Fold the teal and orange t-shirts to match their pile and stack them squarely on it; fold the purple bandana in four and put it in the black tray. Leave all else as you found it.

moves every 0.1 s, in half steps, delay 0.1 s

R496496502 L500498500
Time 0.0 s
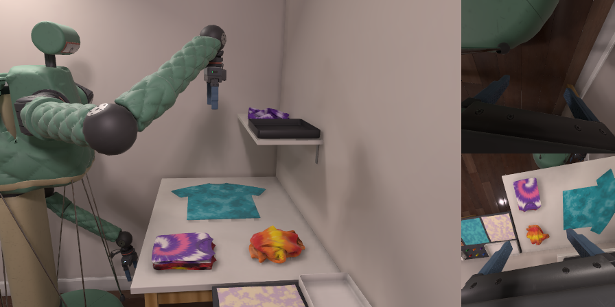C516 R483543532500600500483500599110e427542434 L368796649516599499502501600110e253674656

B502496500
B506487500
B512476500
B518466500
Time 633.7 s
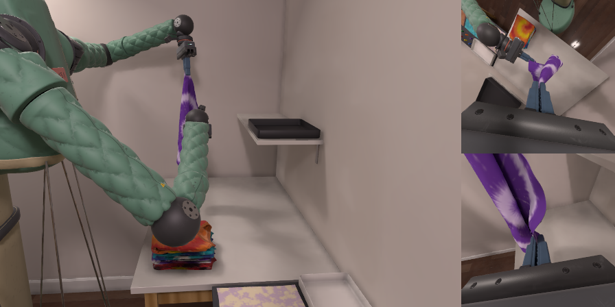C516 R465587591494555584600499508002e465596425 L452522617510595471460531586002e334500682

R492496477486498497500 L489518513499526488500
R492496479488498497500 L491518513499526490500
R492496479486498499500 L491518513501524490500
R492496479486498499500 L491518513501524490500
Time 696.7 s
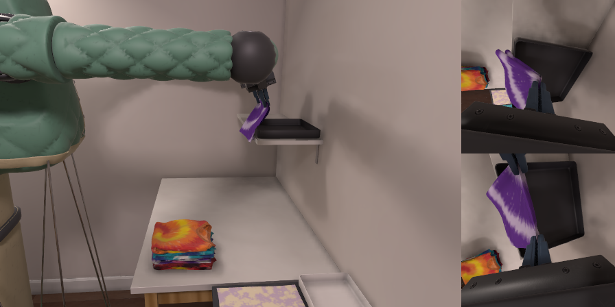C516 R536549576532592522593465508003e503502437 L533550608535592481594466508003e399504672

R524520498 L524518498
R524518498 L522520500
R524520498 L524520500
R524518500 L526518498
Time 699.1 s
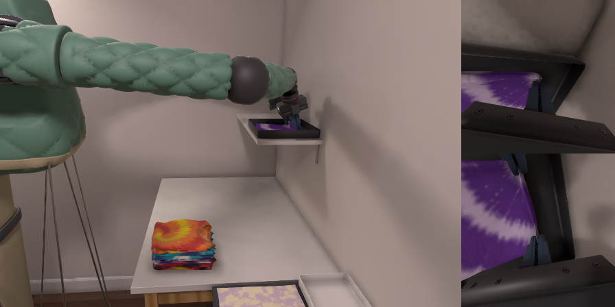C516 R568571578533592522593465508003e501514447 L565572610535592481594466508003e423513658

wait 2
R498496496500500500516 L498496498500500500516
L498494498
hold
L498494496
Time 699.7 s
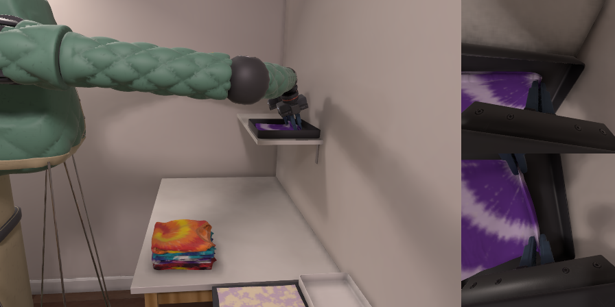C516 R568571578533592522593465508019e501514447 L565572610535592481594466508019e423513658

R496494498
hold
R498496498
R500496498502500498500 L500494498500500498500
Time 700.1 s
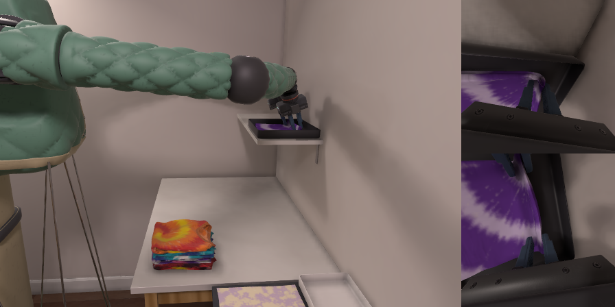C516 R568571578533592522593465508019e501514447 L565572610535592481594466508019e423513658

R504494498502500496500 L506494498500500496500
R510494497500500496500 L510496497502500494500
R514496497500500494500 L514496497502500494500
R516496499501500492500 L516496499499500492500e523510482
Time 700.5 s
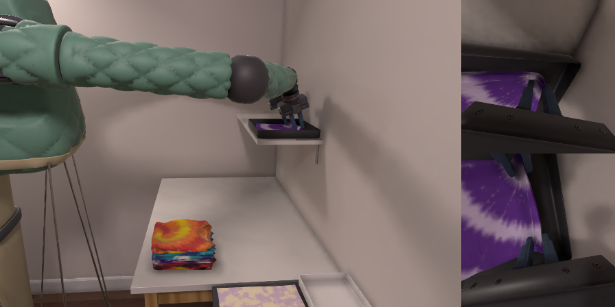C516 R570571579536591523592462508019e501513448 L567571610538591481592463507019e424514658

R518494499501500492500 L518494499499500492500e523506482
R514492499502500494500 L516492499502500494500
R510488497500500494500 L512488497502500494500
R508482497500500494500 L506482498
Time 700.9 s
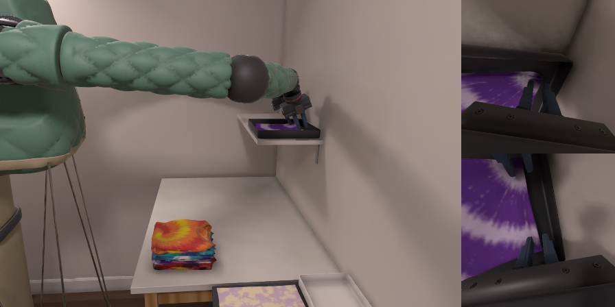C516 R574570579540589523590457508019e501513448 L571571611543589482590458507019e425513657

R502470498 L502470498500498496500
R496458498 L498458498
R490442497 L488444497
R482430495 L479430494
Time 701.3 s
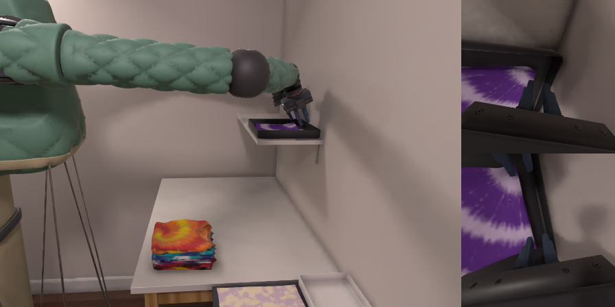C516 R574562579541588523589456508019e502509448 L571563611544588482590456508019e424511658

R480438496 L480436496
R488466495 L490466497
hold
hold
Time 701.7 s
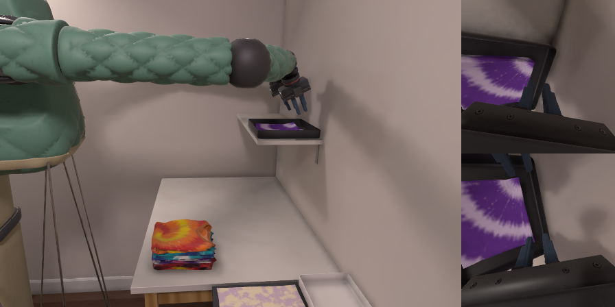C516 R572554579541588523589456508019e502505446 L569555611544588482590456508019e422508659

L500498498
R498498498
hold
R492494497 L494492494
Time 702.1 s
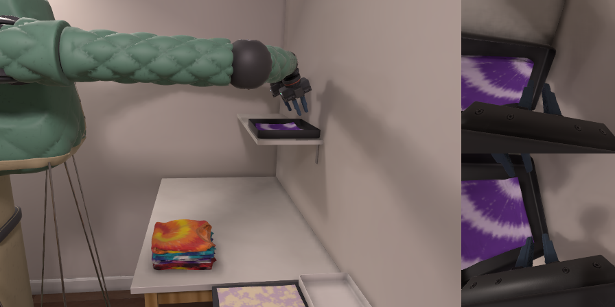C516 R572555579541588523589456508019e502505447 L569555611544588482590457508019e422508659

L494492494
L496494496
hold
hold
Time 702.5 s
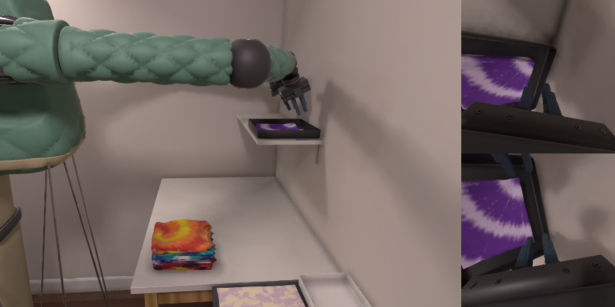C516 R572554579541588523589456508019e502505447 L568555611544588482590456508019e422508660

R490492495 L490492497e513500491
R477486490 L476486498
R465480487 L462478497
R455476483 L452474496
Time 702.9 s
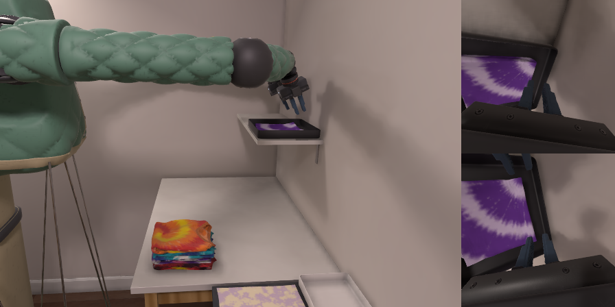C516 R568553578541588523589456508019e502503444 L564553611544588482590456508019e418506662

R442472480 L440470499
R436472477 L432470499
R434474475 L428472500e467492519
R438476475500500500500 L432476499
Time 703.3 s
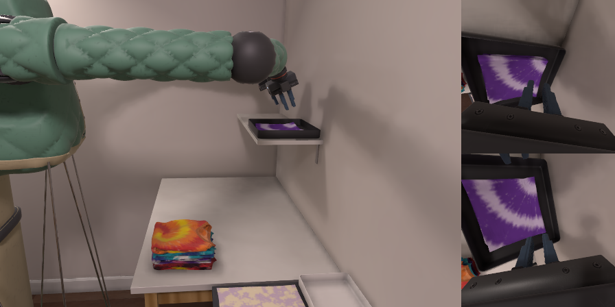C516 R555547573542588523589455508019e503501436 L551548611545588482589456508019e408504668

R461486483 L458484499
R485496493 L486494497
hold
hold
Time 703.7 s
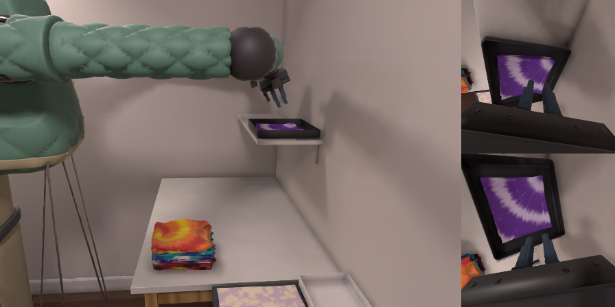C516 R550546571542588523589455508019e503500433 L545546611544588482590456508019e404504670

hold
hold
R494490494
hold
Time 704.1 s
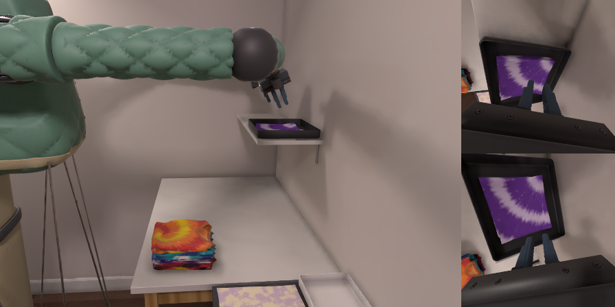C516 R550546572542588523589456508019e503500433 L545546611544588482590457508019e403503670

R496494496
hold
hold
hold
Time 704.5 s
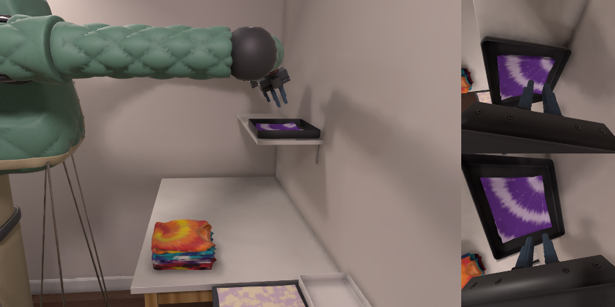C516 R550546571542588523589456508019e503500433 L545546611544588482590457508019e403504670

R469492486500500500540 L468490498502500500540
R440484475500500500540 L436482501502500500540
R427478470500500500540 L420478502500500500540
R425480470500500500540 L418480502500500500540
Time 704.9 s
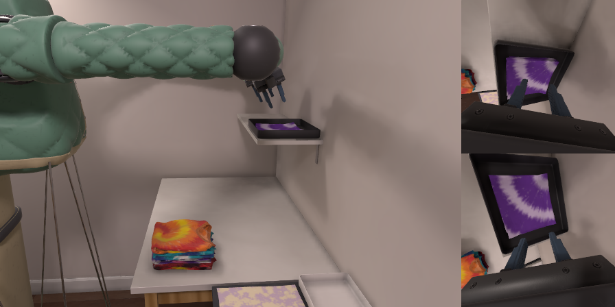C516 R541544568542588523589456508059e503498428 L535544612544588482590456508059e394503674

R429484469500500500540 L422486504500502500540
R431486469500500500534 L426488504500502500540e453496516
R435488469 L430490505498500502523e453494514
R435490469 L428488506
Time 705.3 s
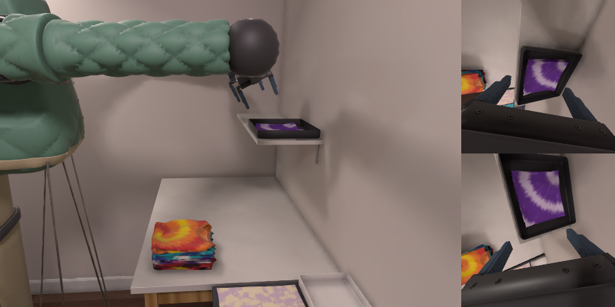C516 R526541561542588523589455508110e503497421 L519541613545588482590456508109e380502678

R433490467 L424488506
R431490465 L422488506
R429490465 L422490506
R429492465 L422492508
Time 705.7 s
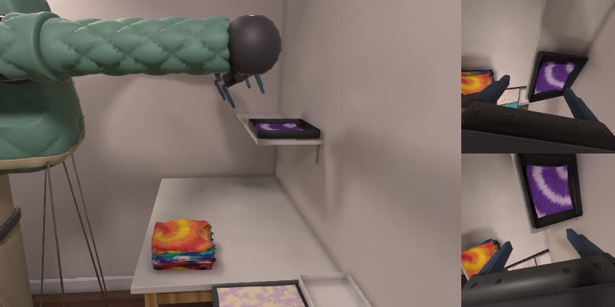C516 R511539555542588524589455508110e503496416 L502540615544588482590456508109e365501681

R441494468 L434494507
R452496474 L444496504
R464498479 L460498503
R475500484e500498500 L472496502
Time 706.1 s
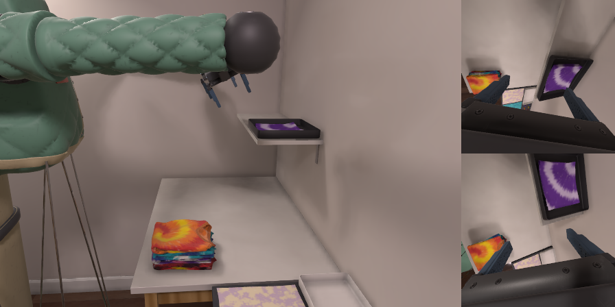C516 R500539549542588523589455508110e502496412 L490539617544588482590457508109e353501682

R487500489 L486496499
hold
hold
L496496496
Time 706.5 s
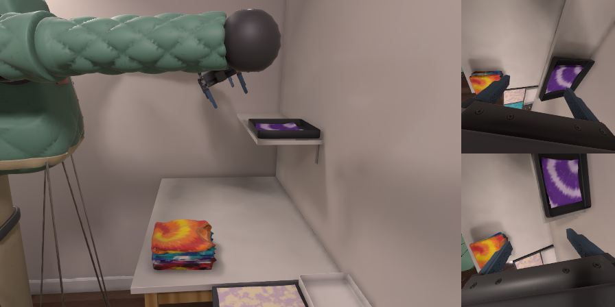C516 R499539548542588523589455508110e502495412 L489539617544588482590457508109e351501683

hold
hold
R498496498
L500498496
hold
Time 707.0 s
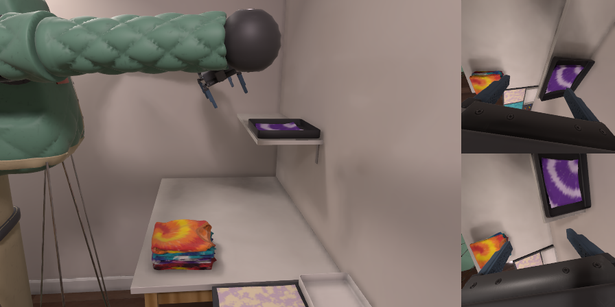C516 R499539548542588523589455508110e502494412 L488539617544588482590457508109e351501682

hold
hold
R498498496
hold
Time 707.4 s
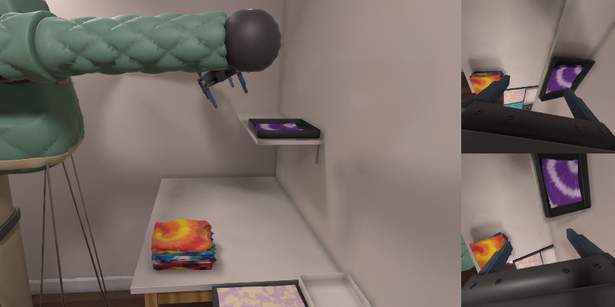C516 R499539548542588523589455508110e502495412 L489540617544588482590457508109e351501683

hold
hold
hold
hold
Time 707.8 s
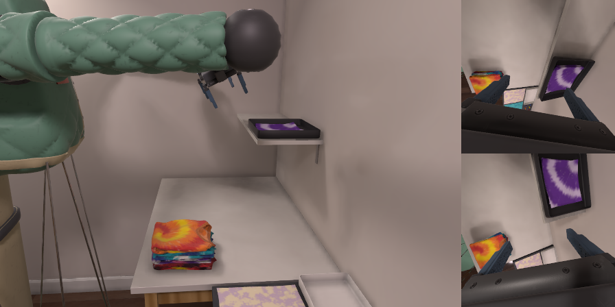C516 R499539548542588523589455508110e502495412 L489540617544588482590457508109e351501683

hold
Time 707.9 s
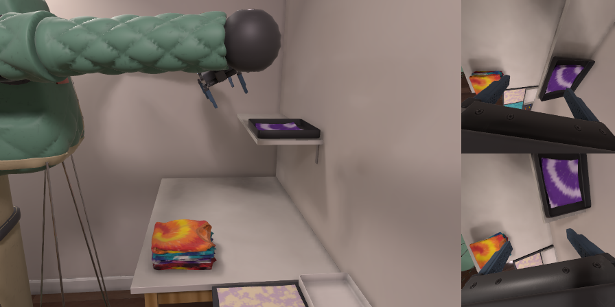C516 R499539548542588523589455508110e502495412 L489540617544588482590457508109e351501683

hold
hold
hold
hold
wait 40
done
